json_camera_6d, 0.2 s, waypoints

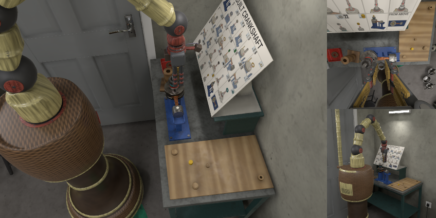R 60 -124 1042, 7 58 81, 10 81 -58, 21. Base. Camera 1096, -7 -57 -82
{"arm": {"position": [0.060, -0.124, 1.042], "rotation": [0.992, -0.124, 0.003, 0.102, 0.805, -0.584], "gripper": 0.021}, "base": [0.000, 0.000, 0.000]}

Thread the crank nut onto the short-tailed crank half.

{"arm": {"position": [0.046, -0.163, 1.073], "rotation": [0.980, -0.190, 0.057, 0.188, 0.795, -0.577], "gripper": 0.015}, "base": [0.000, 0.000, 0.000]}
